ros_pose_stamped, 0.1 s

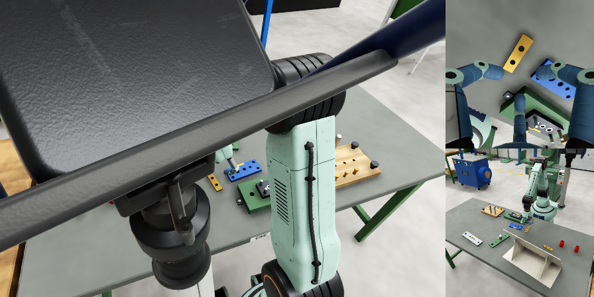R 393 23 76, 1 0 -100, 20 -98 0, 48, tips 0 -32 133, 28 16 133, -27 16 133. Base. Camera -119 211 759, 64 -25 -73, -33 -94 3
pose: {position: {x: 0.3927, y: 0.0234, z: 0.0765}, orientation: {x: -0.995, y: -0.099, z: -0.004, w: 0.001}}
gripper: {position: 0.0480}
thumb: {thumb_x: 0.0000, thumb_y: -0.0321, thumb_z: 0.1334}
index: {index_x: 0.0278, index_y: 0.0159, index_z: 0.1333}
middle: {middle_x: -0.0275, middle_y: 0.0161, middle_z: 0.1331}
base: {forward: 0.0000, left: 0.0000, turn_left: 0.000}

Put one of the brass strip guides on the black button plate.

pose: {position: {x: 0.3949, y: 0.0285, z: 0.0585}, orientation: {x: -0.996, y: -0.088, z: -0.007, w: 0.005}}
gripper: {position: 0.0484}
thumb: {thumb_x: 0.0000, thumb_y: -0.0327, thumb_z: 0.1338}
index: {index_x: 0.0281, index_y: 0.0162, index_z: 0.1331}
middle: {middle_x: -0.0280, middle_y: 0.0158, middle_z: 0.1326}
base: {forward: 0.0000, left: 0.0001, turn_left: 0.000}
